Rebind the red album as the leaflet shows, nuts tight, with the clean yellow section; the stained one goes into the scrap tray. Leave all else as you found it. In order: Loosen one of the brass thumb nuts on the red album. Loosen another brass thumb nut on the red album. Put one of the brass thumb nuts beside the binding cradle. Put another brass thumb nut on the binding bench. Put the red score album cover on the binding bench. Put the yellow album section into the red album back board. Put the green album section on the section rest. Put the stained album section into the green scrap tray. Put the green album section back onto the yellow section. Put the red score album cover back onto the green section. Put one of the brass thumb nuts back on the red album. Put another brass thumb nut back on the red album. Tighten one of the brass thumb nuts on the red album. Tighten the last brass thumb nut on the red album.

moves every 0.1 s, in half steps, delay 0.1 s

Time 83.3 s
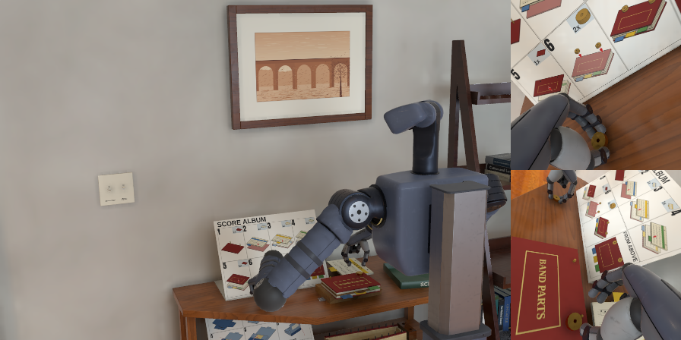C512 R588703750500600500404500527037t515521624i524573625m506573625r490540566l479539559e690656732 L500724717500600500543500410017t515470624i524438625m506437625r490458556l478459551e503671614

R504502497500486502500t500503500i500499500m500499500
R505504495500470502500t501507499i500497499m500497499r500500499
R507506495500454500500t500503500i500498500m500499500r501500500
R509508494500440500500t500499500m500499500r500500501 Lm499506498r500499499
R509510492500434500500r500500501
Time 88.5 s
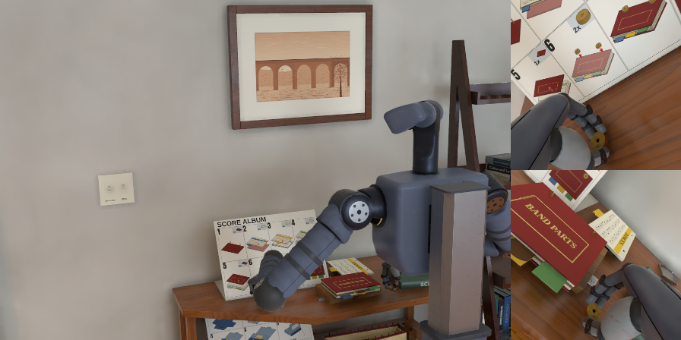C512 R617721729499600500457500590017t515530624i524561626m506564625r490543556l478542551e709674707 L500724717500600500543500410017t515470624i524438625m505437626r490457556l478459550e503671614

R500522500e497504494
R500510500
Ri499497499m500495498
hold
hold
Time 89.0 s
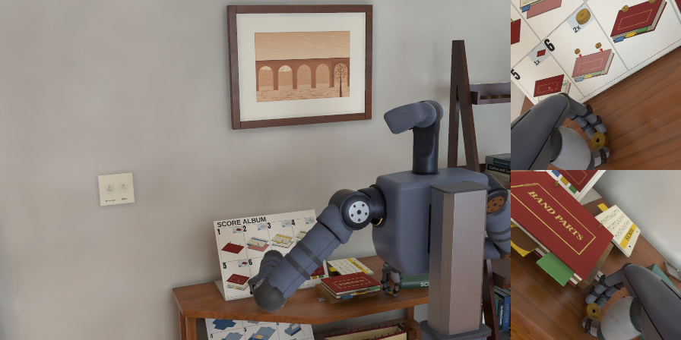C512 R617724729500600500456500590017t516530624i524561625m506563625r490543556l478542551e709674706 L500724717500600500543500410017t515470624i524438625m505437626r490457556l478459550e503671614

Rt500505499i500498499m500497499 Lt500494498i499503499m500503499
Rt500499500i500499500m500499500 Lt501500500i500501500m500501500
Rt500498500i500501500m500501500 Lt500501500i500498500m500498500
Rt500498500i500503500m500503500 Lt500502500i500497500m500497500
Rt500497500i500504500m500504500 Lt500503500i500496500m500496500
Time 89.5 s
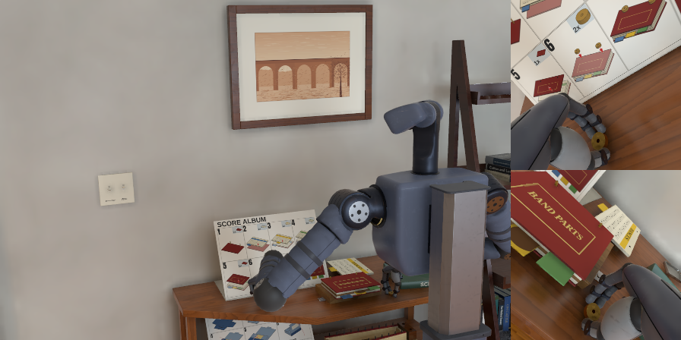C512 R617724729500600500456500590021t515528625i524562626m506564626r490543556l478542551e709674706 L500724717500600500543500410020t515472625i524437626m505436626r490457556l478459550e503671614

Rt500493500i500510500m500508500r500499502l500499501 Lt500507500i500492500m500493500r500501502l500501501
Rt500487500i500515500m500513500r501497503l500500503 Lt500513500i500486500m500486500r500502506l500501503
Rr500498506l500499504 Li500488500r500501504l501502506
Rr500499504l501498506 Lr500501503l500500504
Rt500498500 Lm501498500r500501505l500500502
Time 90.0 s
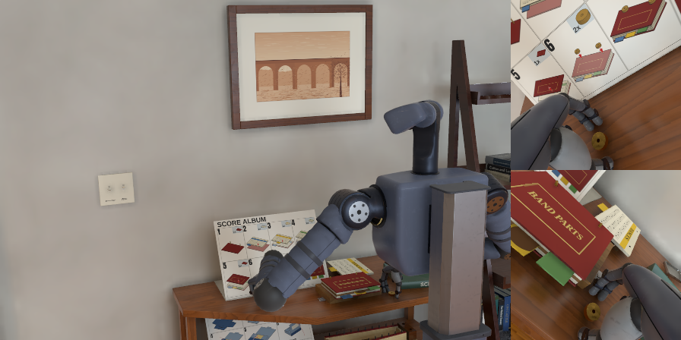C512 R617724729500600500456500590048t515515625i524578625m506578626r490540560l478541554e709674706 L500724717500600500543500410047t515484625i524422626m505421626r490459560l478461555e503671614

Rr500500502l500500502 Ll500500502
Rr500500502l500500502 Lr500500504
Rr500500502
Rr500500502 Ll501500502
R500488500r500500502 L500486500
R500466500r500500502 L500464500
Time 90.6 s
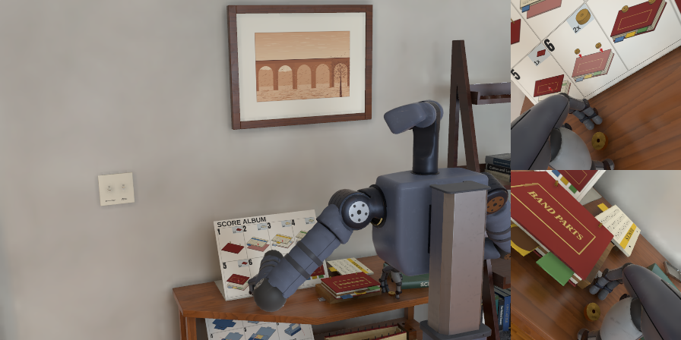C512 R617724729500600500456500590050t515514625i524579625m506579626r490540564l478539559e709674707 L500724717500600500543500410050t515486625i524421626m506420626r490460566l479461558e503670614

R503440504 L504438501
R507418507 L513416502e473470507
R526418518508504501500 L536424508500502500500e483484515
R551438535520510507500 L572456515502504500500e507516527
R572462550528512511500 L597484521502504500500
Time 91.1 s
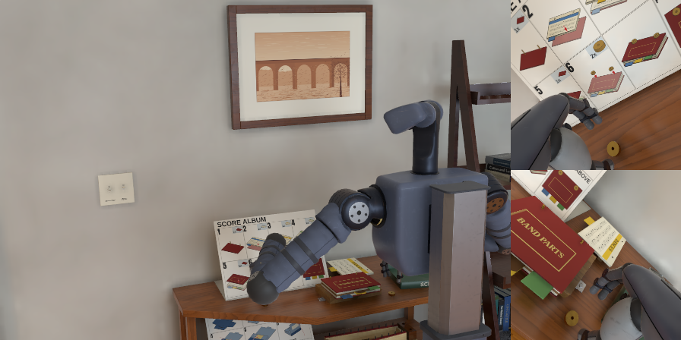C512 R620706732499600505458495591050t515514625i524579625m506579626r490540566l478539559e715668709 L505707718500600501542501409050t515486625i524421626m506420626r490460566l479460559e500668617

R581474554530512511500 L606496525502504500500
R584480556530512511500e583434464 L604502525504504497500
R582482558532512510500 L602504524504504497500
R580482556532512510500 L602504522502504500500
R580482556530512511500 L604502523502504500500
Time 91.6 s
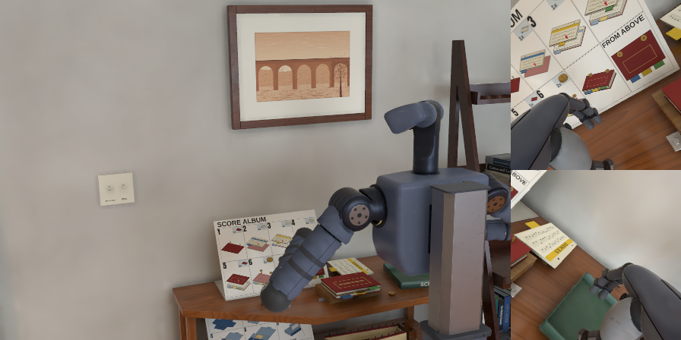C512 R642699748491594534471465589050t515514625i524579625m506579626r490540566l478539559e736651699 L534706724501600503539503408050t515486625i524421626m506420626r490460566l479460559e512681630

R572484550526510509500 L606502523502504500500
R554488537520508509500 L604502523502506500500
R531492523513504506500 L602504524504506497500e560528550
R512496510 L602504524504504497500e562524549
L602504522502504500500e568520548
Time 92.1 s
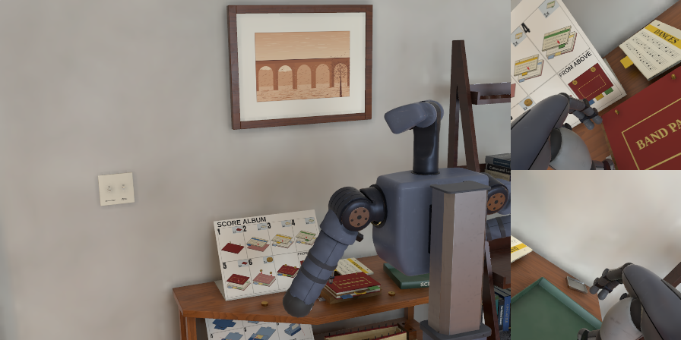C512 R657695759487585551480447582050t515514625i524579625m506579626r490540566l478539559e742642694 L563707731502600506535505406050t515486625i524421626m506420626r490460566l479460559e529691644

L602502524502504500500e570516546
L589502520502504498500e560512538
L568500516e546508528
L542500508502502500500
L517500503
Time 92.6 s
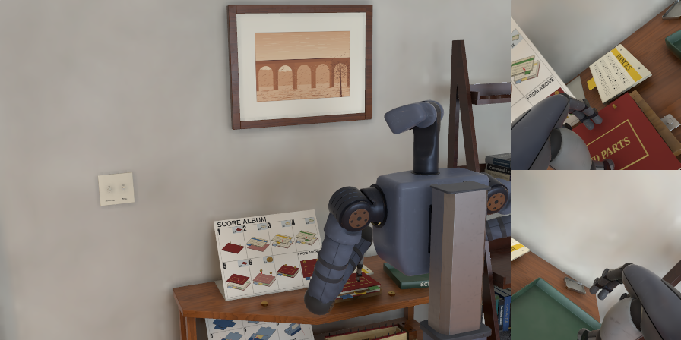C512 R657695759487585551480447582050t515514625i524579625m506579626r490540566l478539559e742642694 L586708736503600507532506406050t515486625i524421626m506420626r490460566l479460559e544693653

hold
hold
hold
Lt500501500i500497500m500500499
Lt500513501i500484498m500491499r500501505l500501502
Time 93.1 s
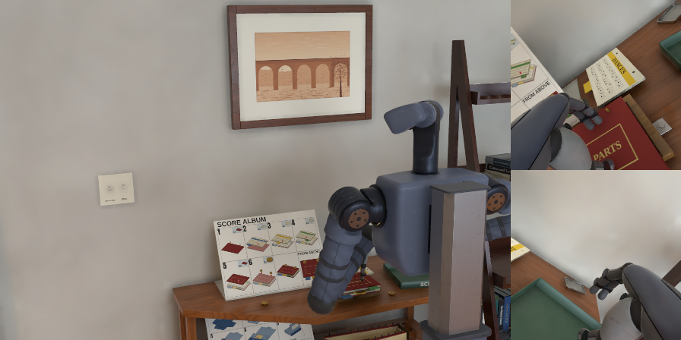C512 R657695759487585552480447582050t515514625i524579625m506579626r490540566l478539559e742642694 L587708736503600507532506405050t515486625i524421626m506420626r490460566l479460559e544693653

Lt499530496i498470493m499479497r498491529l500500517
Lt499541487i497462487m498462490r496456548l497481540
Lt499536483i497467485m498463487r496420534l492439538
Lt500522485i499479488r496424509l490420509
Lt501509492m499486491r502458494l492439487
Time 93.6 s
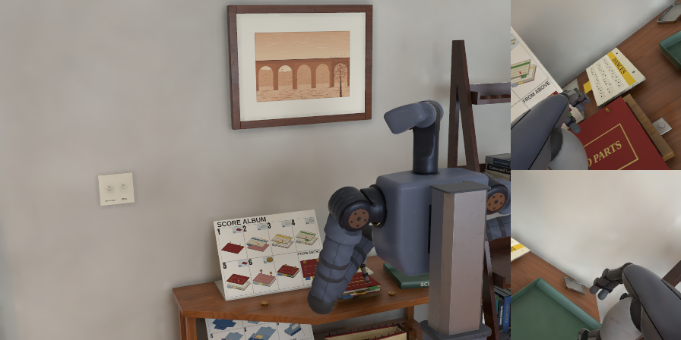C512 R657695759487585552480447582050t515514625i524579625m506579626r490540566l478539559e742642694 L587708736503600507532506405096t514531612i521376611m505379615r485401616l473422606e544694653

Lt501503496r502482492l499473483
Lm500496497r502491495l501492491
Rt500498500i500503500m500501500 Lt500500499r501494496l501495494
Rt500487500i499516498m500509499r500499505l501499501 Ll500497497
Rt499470496i498530494m500521497r498509529l501498514 Ll500498498
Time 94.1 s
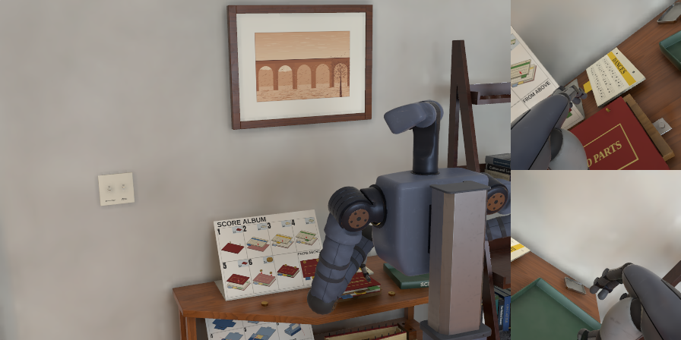C512 R657695759487585552480447582057t515511625i524584625m506582625r490540567l478539560e742642694 L587708736503600507532506405096t515536606i521371607m504370608r487369605l469375584e544693653

Rt499459487i497538487m499538490r496544547l497520540
Rt499464483i498533485m498536487r493581534l492562539
Rt500479485i499521487m498524489r499574511l489584508
Rt501491492m499514491r502547491l493564484
Rt501497497r503519491l498528480
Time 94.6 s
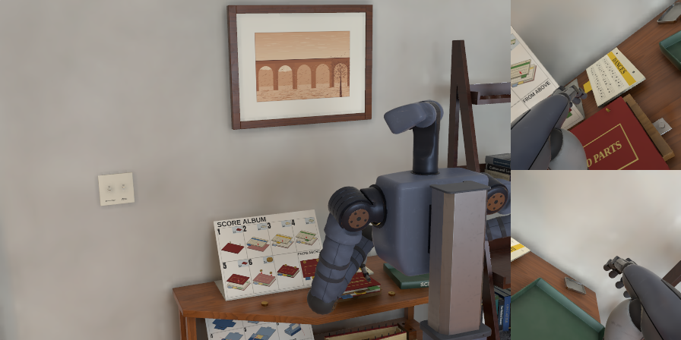C512 R657695759487585551480447582096t514465608i521628608m504625612r485618611l470610598e742642694 L587708736503600507532506405096t515536606i521370607m504370608r487369604l469375583e544693653

Rl501507491
L500508500t500499501i500501500m500501500r500503503l501502503
L502520502498498500500t500496504i500503502m500502501
Rl499502497 L502532500t500499501i500501500m500501500
L502536500498500502500t500497502i500501501m500501500
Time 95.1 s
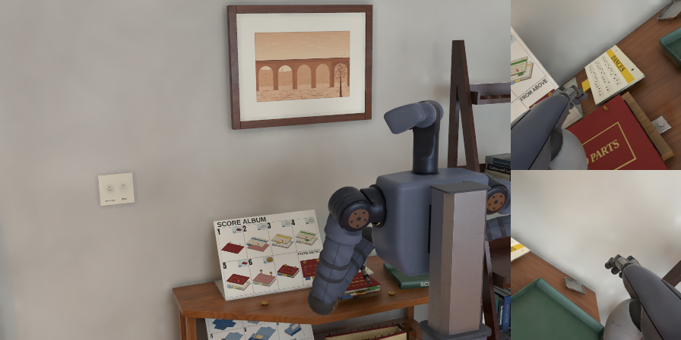C512 R657695759488585552480447582096t515464607i521630607m504630608r487631605l470623586e742642694 L587710736502600507533505406096t515534608i521372608m504371609r488372607l470377586e544694653

L500532500t500495504i500503502m500502501
L500524500t500493505
L500516498i500503502
Lt501495503i500503502m500502502
Lt501505497i500498499m500499501
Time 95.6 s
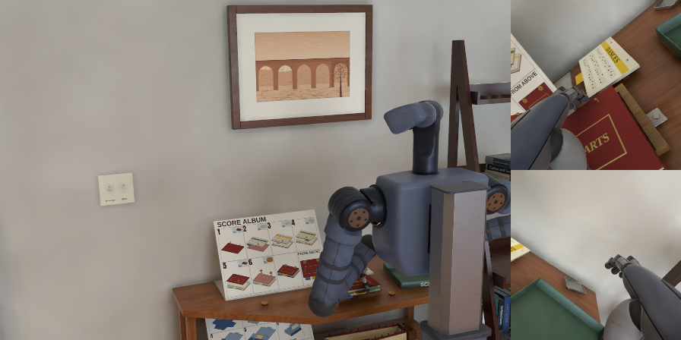C512 R657695759488585552480447582096t515464607i521630607m504630608r487631605l470623586e742642694 L587717736501600506532505406096t514529612i521376610m504373610r488372607l470377586e544694650

Lt502506496i500497499
L500502502t502506496m500499500
Lt501502499i500503503m500505504r500506504l501504504
Li500505504
Li500505504m500505504r500505504l501503504
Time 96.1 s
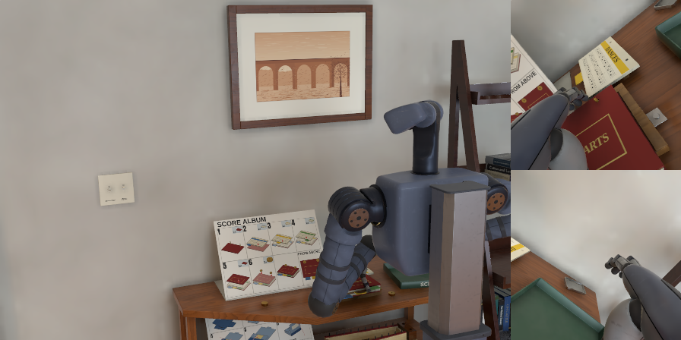C512 R657695759487585551480447582096t515464607i521630607m504630608r487631605l470623586e742642694 L587717736501600506532505406096t515534609i521375611m504375613r488375609l471379588e544694650

Li500505504m500505504r500504503l501502502
Li500505504m500505504r500504503l501502502
Li500500499m500505504r500505503l501503503
Lt501498501i500502501m500501500r500506504l500505505
Lt501495504i500504502m500501500r499500500l500506505
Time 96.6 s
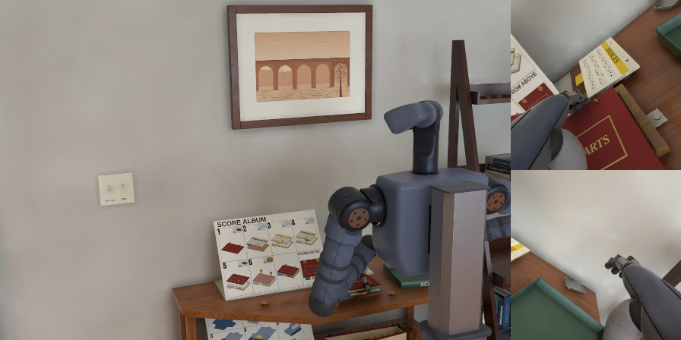C512 R657695759487585551480447582096t515464607i521630607m504630608r487631605l470623586e742642694 L587717736501600506532506406096t514534609i521380615m504381618r488381614l472384594e545694650

Lt501492505i500506503m500502499r500501501
Lt501489507i500507504m500504501r500503501
Lt501491505i500507503
Lt500493504i500508503m500504501
Lt500494503i500509504m500506502l500501501
L500500500i500509504m500506502r500504502
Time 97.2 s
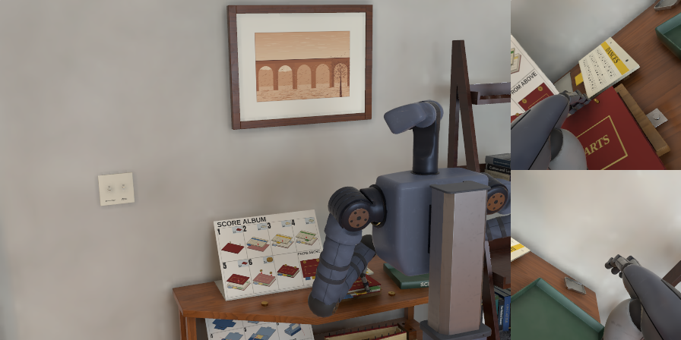C512 R657695759487585552480447582096t515464607i521630607m504630608r487631605l470623586e742642694 L587717736501600506532505406096t515527614i521381616m504382618r487381614l472389597e545694650

Lt499497502
hold
Lt498499500r501505502
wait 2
Li500510504m500506502r500505502
L500498500
L500492500
L500484500
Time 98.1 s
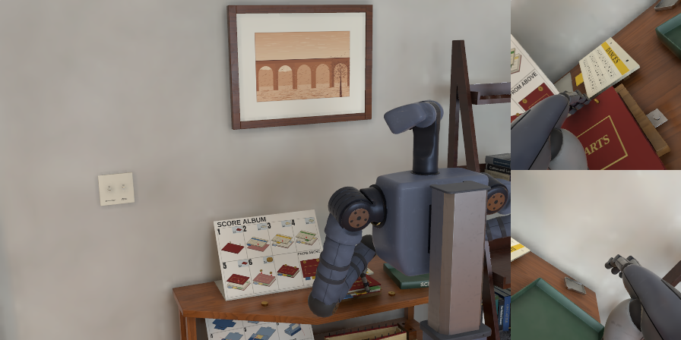C512 R657695759487585552480447582096t515464607i521630607m504630608r487631605l470623586e742642694 L587717736501600506532506406096t516525615i521382616m504382618r488382615l472390598e545694650

L500474500
L500468500i500510505m500507502r500506503
L500468500
L500476500
Lt497499501r501507503
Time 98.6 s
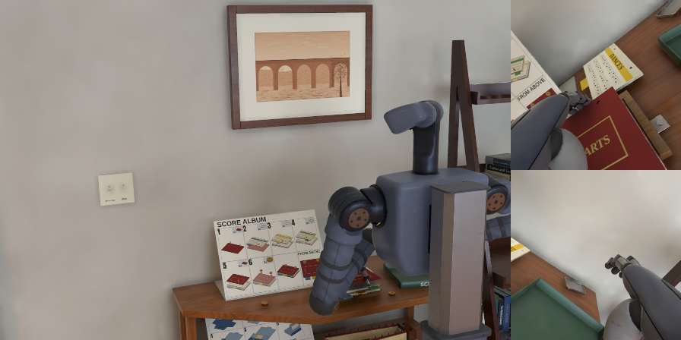C512 R657695759487585552480447582096t515464607i521630607m504630608r487631605l470623585e742642694 L587710736501600506532505406096t516525615i521382617m504382619r487382615l472390598e546694653

hold
hold
L479502494502500500500e476496490
L455504488504500499500
L429504479505500495500
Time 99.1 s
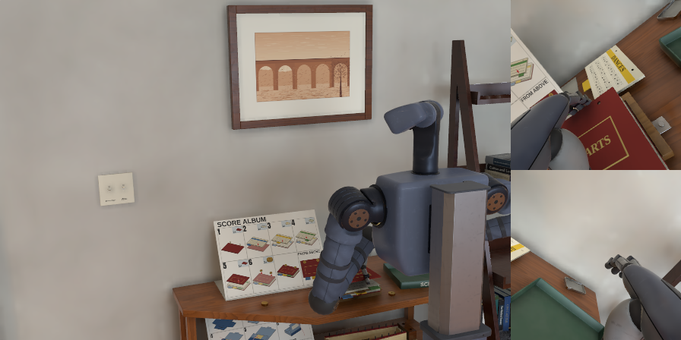C512 R657695759487585551480447582096t515464607i521630607m504630608r487631605l470624585e742642694 L586709736501600507532506406096t516526615i521382617m504383619r488383616l472390598e544694652

L411500472504502489500
R500500498 L403496469504502487500
L401498470506500487500e413466427
L401502470506500487500
L403510471504502489500
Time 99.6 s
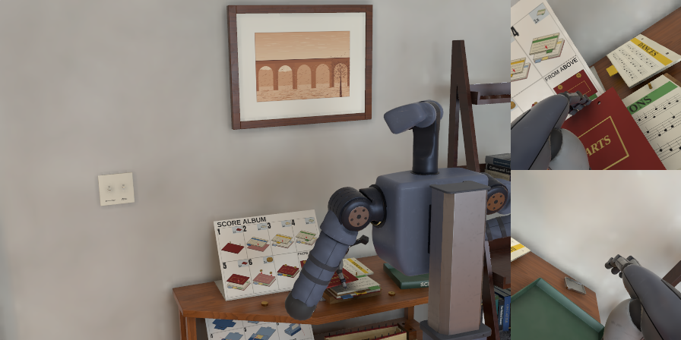C512 R657695759487585552480447582096t515464607i521630607m504630608r487631605l470624585e742642694 L562710729511599511532507406096t516526615i521382617m504383619r488383616l472390598e523689635

L414528475503502493500
L429548479t496497501m501506502r501507503
L459556487
L487550494500498500500
L500536500
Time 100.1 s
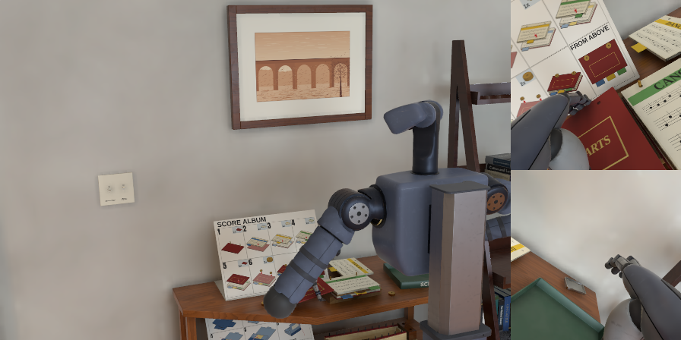C512 R657695759488585552480447582096t515464607i521630607m504630608r487631605l469624585e742642694 L542720723517598513532507405096t515525616i521382617m505383619r488383616l472390598e511679618

L502522500
hold
L500502500
L500500500
hold
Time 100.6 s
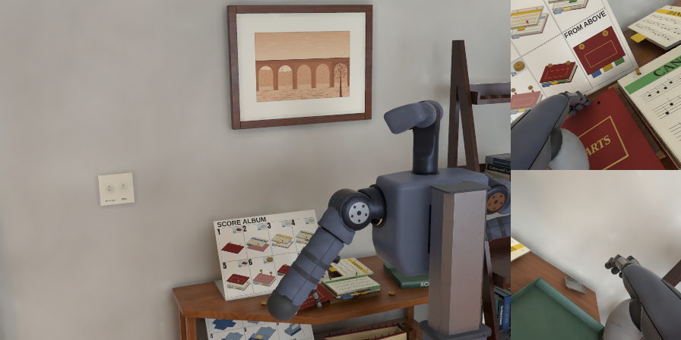C512 R657695759487585552480447582096t515464607i521630607m504630608r487631605l469624584e742642694 L542724723517598513532507406096t515525616i522382617m505383619r488383616l472390598e512680618

Lt496498500i500508503m500505501r500506502
Lt499500500i500503501m500502500r500502501
Lt500501499i500499499m500499499r500499500l500499499
Lt500502499i500498499m500498499r500498499l500498498
Lt498503498i500497498m500497498r500497498l500496497
Lt499505497i500497497m500496497r500497497l500495496
Lt500507493i500493493m500492492r500491492l499490491
Lt500505495i500494495m500494494r500493493
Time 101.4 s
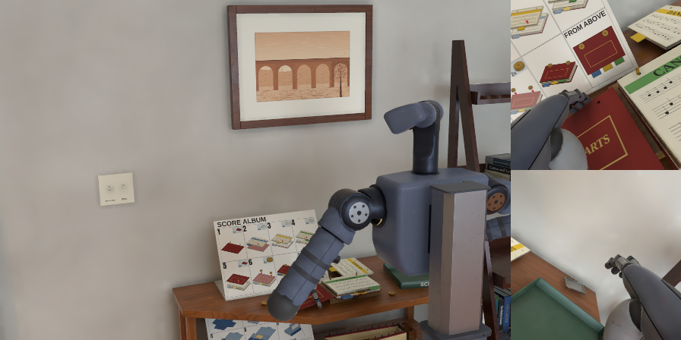C512 R657695759487585552480447582096t515464607i521630607m504630608r487631605l469624584e742642694 L542724723516598513532507406096t515531612i522378613m505377616r488378613l472385594e512680618

Lt500501497i500497497l499494494
Lt500499500
hold
hold
L500496500
L500480500m499500500
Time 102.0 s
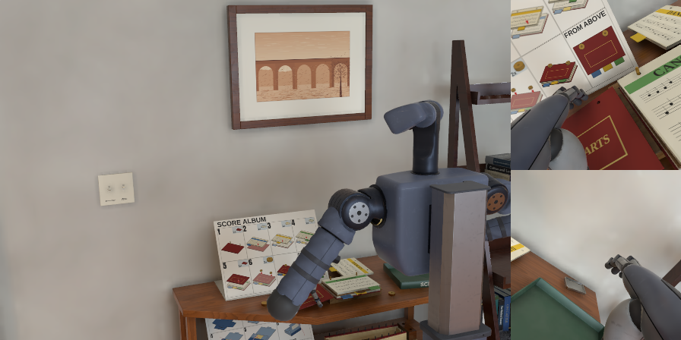C512 R657695759487585552480447582096t515464607i521630607m504630608r487631605l469624584e742642694 L542724723516598513532507406096t515534608i522373609m505372611r488372607l470377586e512680618

L500456500500502500500
L509432502500504502500
L524420508499510504500
L554438516498530509500
L582464523497548515500
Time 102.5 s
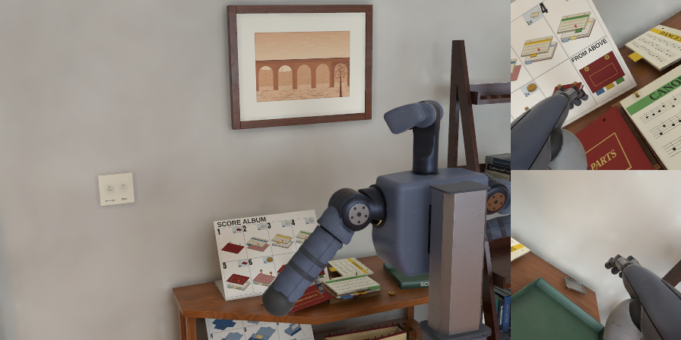C512 R657695759488585552480447582096t515464607i521630607m504630608r487631605l469624584e742642694 L548708725514598511521508403096t515534608i522373609m504372611r488372607l470377586e509678626

L596480533497556519500
L601486538499560518500
L597492541500560512500
L589496542499560506500
L584498547500562502500
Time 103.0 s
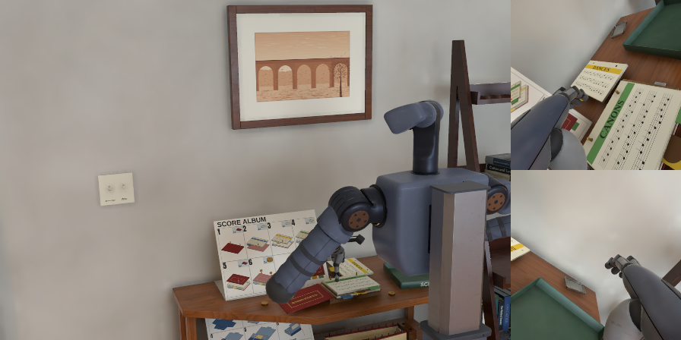C512 R657695759488585552480447582096t515464607i521630607m504630608r487631605l469624584e742642694 L574705735504600505466506406096t515534608i522373609m504372611r488372607l470377586e513680651

L581500554500562498500
L572504558500562498500
L559506564500560498500
L541512580502556498500
L525518593502552498500
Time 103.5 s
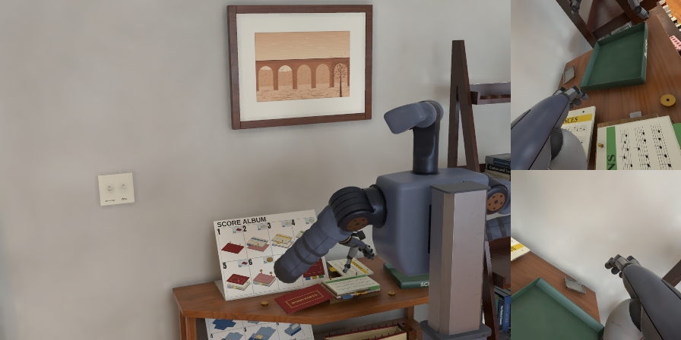C512 R657695759488585552480447582096t515464607i521630607m504630608r487631605l469624584e742642694 L591706749505600501423505437096t515534608i522373609m504372611r488372607l470377586e519675671

L506522597500546498500
L489522594500538498500
L484518576502528498500
L486514554502520498500
L489508528502512500500
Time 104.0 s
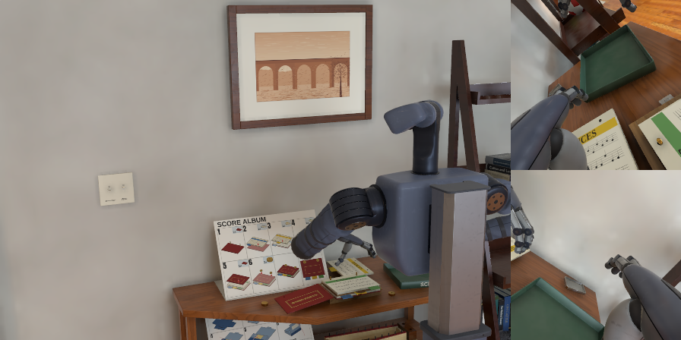C512 R657695759488585551480447582096t515464607i521630607m504630608r487631605l469624584e742642694 L591711773507600498405506470096t515534608i522373609m504372611r488372607l470377586e537662696

hold
hold
hold
L499516504t500499502r500503502l500501502
L500532510t500498501i499500500m500501500
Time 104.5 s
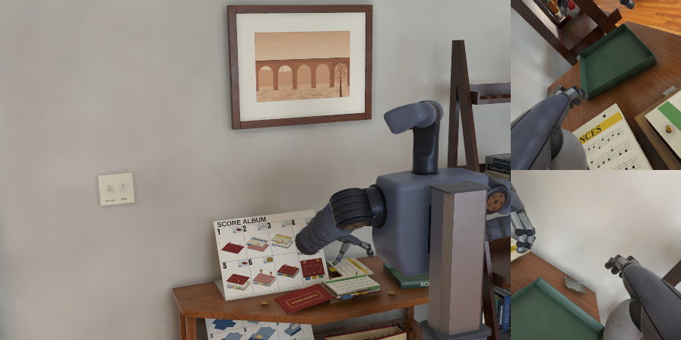C512 R657695759487585552480447582096t515464607i521630607m504630608r487631605l469624584e742642694 L590712775507600499404506472096t515534608i522373609m504372611r488372607l470377586e539661697

L501542508t500499502i499502502m500502502r500502502l500501501
L499544504t500498501i499500500m500501501
L498536500t500495503i500502501m500502501
L500524500t500500499i501500500m500501500
L500512500t500497502i500502502m500501501
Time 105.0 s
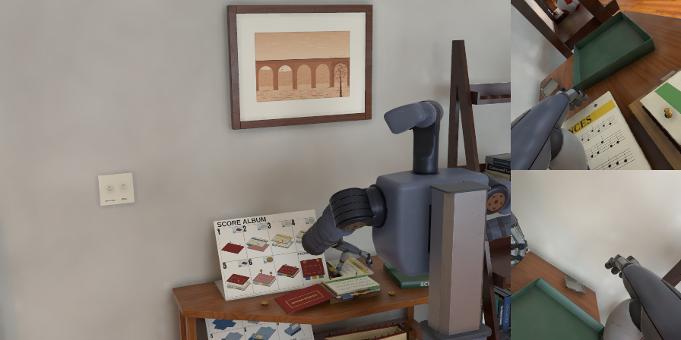C512 R657695759488585552480447582096t515464607i521630607m504630608r487631605l469624584e742642694 L590723776507600499404506472096t515529612i521375610m504375612r488374609l470379588e545662698

Lt500495503i500503502m500502501r500502502l501502502
Lt500498502i500502501m500501501r500505504l501504504
Lt500499501l501504504
Lt500506497i500501502m500503503r500504503l501501501
Lm500504504r500506504l501503503
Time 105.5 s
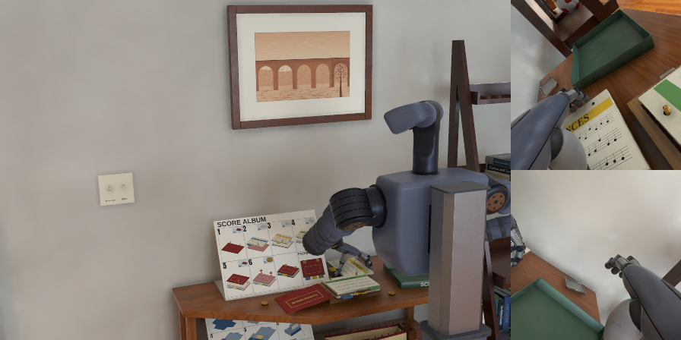C512 R657695759487585552480447582096t515464607i521630607m504630608r487631605l469624584e742642694 L590723776506600499404506472096t516528613i521377612m504376613r488379613l471383592e545662698

Li500503503m500504504
L500500500i500505504m500505504r500501500l500503503
Li500505504m500506504l500504504
Li500506504m500506504l500505504
Li500502501m500506504l500505504
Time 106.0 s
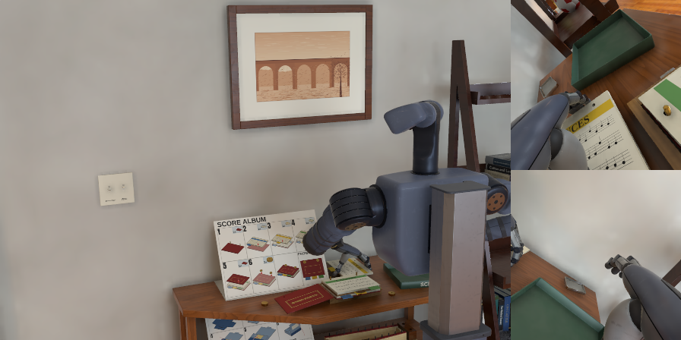C512 R657695759487585552480447582096t515464607i521630607m504630608r487631605l469624584e742642694 L590723776507600499404506472096t515533610i521383618m504384620r488381614l472388597e545662698

Lm500506503r500499500l500504503
Lt500497501i500502501m500501500l500504503
Lt500493504i500505502m500502499r500501500
Lt500489507i500507503m500503500r500502501
L500500500t499489506i500508503m500505501
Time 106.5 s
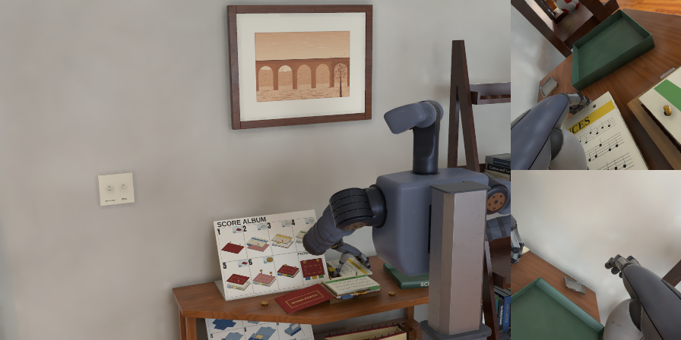C512 R657695759487585552480447582096t515464607i521630607m504630608r487631605l469624584e742642694 L590723776507600499404506472096t516528614i521385619m504387621r488381614l472394601e545662698

Lt499494502m500506501
Lt498498501i500510504m500508502r500501501
Lt498500500
Lt497500500r500502501
hold
Lt497500499
L500500500
hold
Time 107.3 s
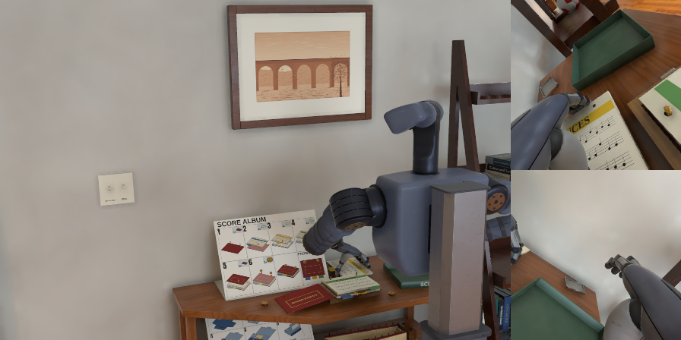C512 R657695759487585552480447582096t515464607i521630607m504630608r487631605l469624584e742642694 L590723776507600499404506472096t516526615i521385619m504386622r488384616l472394601e545662698

hold
L500498500t499500500i500511504m501509502r500501501
hold
L500496500
L500490500i499509503r500502501
L500482500
L500476500
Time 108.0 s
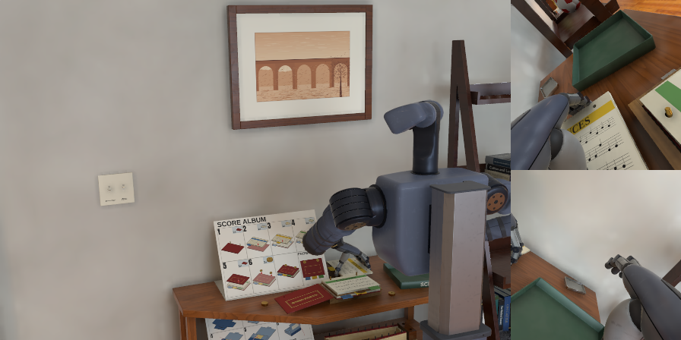C512 R657695759487585551480447582096t515464607i521630607m504630608r487631605l469624584e742642694 L590722776507600499404506472096t516527614i521386619m504387622r488385617l472394601e544662698

L502472500
L500470500i500510504m499508502r500502501
L500470500
L500470500
L500470498
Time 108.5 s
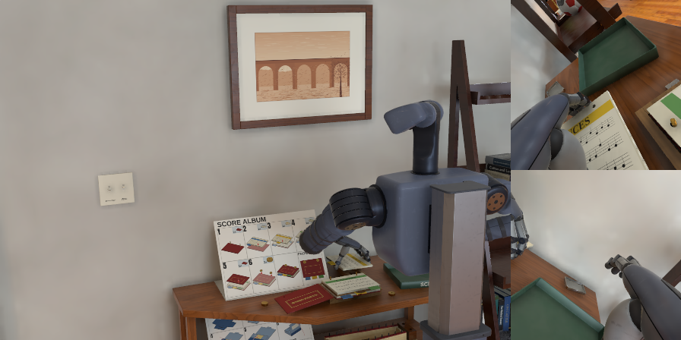C512 R657695759487585551480447582096t515464607i521630607m504630608r487631605l469624584e742642694 L590715776507600499404506472096t516527614i521386619m504387622r488385617l472394601e542661698

L500474498
L500484500
hold
hold
hold
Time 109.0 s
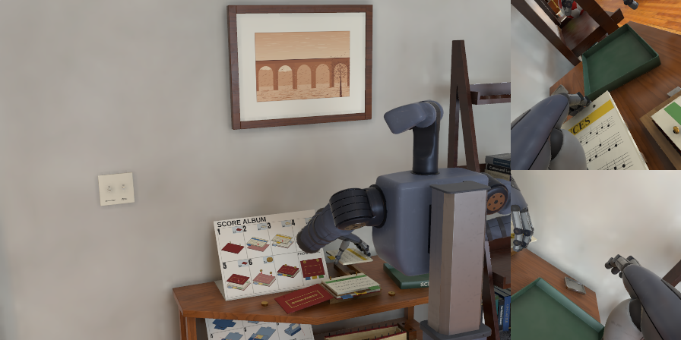C512 R657695759487585551480447582096t515464607i521630607m504630608r487631605l469624584e742642694 L590710776507600499404506472096t516527614i521386619m504387623r488385617l472394601e540660698

Rt500501501i500499501r500497502l501499502 L510498476502492502500
Rt500504503i500498502m500499501 L519496452504480501500e448536453
Rt500501500i500500501m500500501r500498502 L527496428504470501500
Rt500504503i500498502m500498501 L533494413506466499500
Rt500500499i499500500m500499500 L529494405506460499500
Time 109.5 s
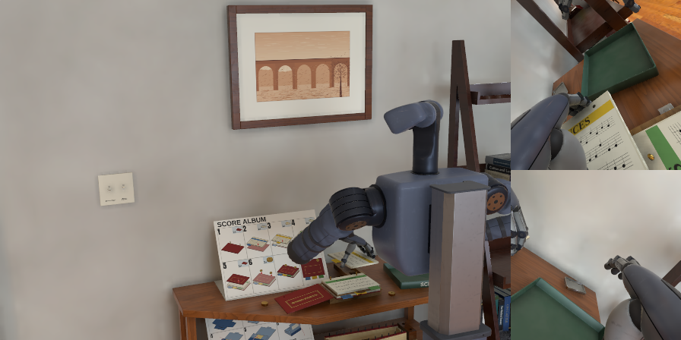C512 R657695759487585551480447582096t515466608i521629608m504629609r487628607l470623586e742642694 L595710762505600504412506453096t516527614i521386619m504387623r488385617l472394601e528669685

Rt500503502i500497501m500498500 L521492405506454501500
Rt500499499i500499500m500501500 L507494415504452499500
Rt500503502i500498502m500500501 L490494433502452500500
Rt500506504i500497503m500498501 L474494446500450500500
R498500500t500508505i500495503m500497501 L463496452500450500500
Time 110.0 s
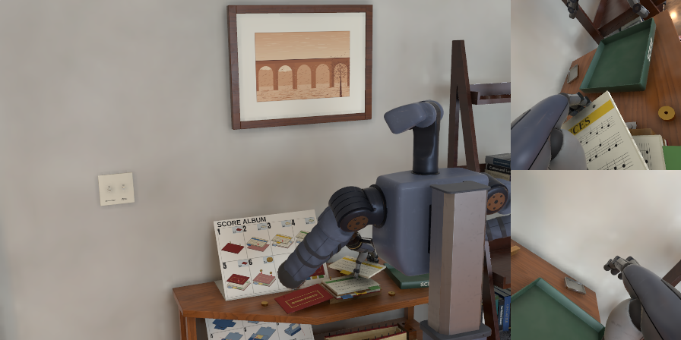C512 R657695759487585551480447582096t515470611i521625611m504628610r487628607l470623586e742642694 L595708741502600509441509420096t516527614i521386619m504387623r488385617l472394601e522680665

R483502495496500499500t500497498i500501499m500500501 L451498456500450500500
R463504487491500498500m500501501 L439500458498450500500m500508501r500503501
R437506479487498498500i500504498e464550527 L426500463498452500500
R416508475483496497500 L412502465498452502500
R403508473479496496500t500499500 L403502469498452502500
